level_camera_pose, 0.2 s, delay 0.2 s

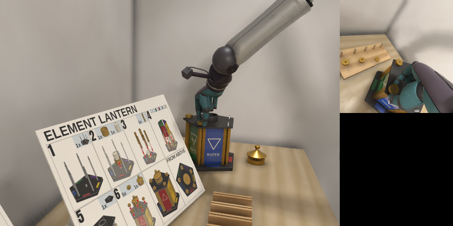R 112 291 984, 0 100 0, -25 0 97, 11, tips 14 29 125, 15 66 125, 6 45 70, -10 42 61, -22 40 55. Base. Camera 1255, 1 26 97, 100 -3 0
R528573496500600500475500597011t500500500i500500500m500500500r500500500l500500500 B500500500

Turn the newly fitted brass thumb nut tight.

R528573496500600500475500597009t486503499i513498500r500500499
